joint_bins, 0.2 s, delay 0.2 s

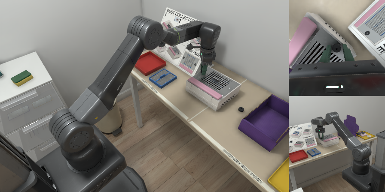R joints -1 67 33 0 79 -132, 784 -59 95, 0 0 -100, 74 68 0, 33. Torso joints 425. Camera 25 -479 765, 43 55 -72, 73 -68 -7

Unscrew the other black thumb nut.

128 128 128 128 128 218 77 128
